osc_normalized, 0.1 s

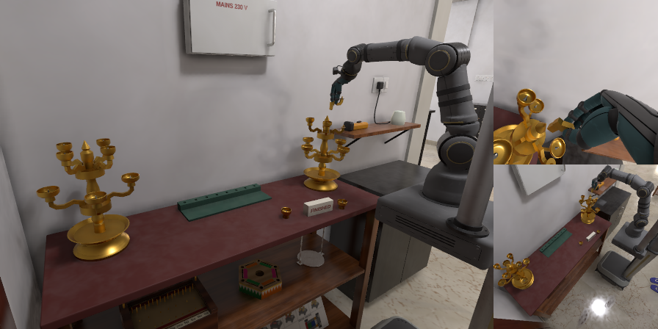R 553 -11 393, 3 3 -100, 91 -42 1, 4, tips 13 30 104, 21 46 106, 6 48 105. Base. Camera -302 977 523, 80 -51 -32, -53 -85 1

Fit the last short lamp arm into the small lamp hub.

[0.011, -0.004, -0.003, -0.001, 0.000, 0.014, 1.00, 0.000, 0.000, 0.000, 0.000, 0.000, 0.000, 0.000, 0.000, 0.000, 0.000, 0.000, 0.000]
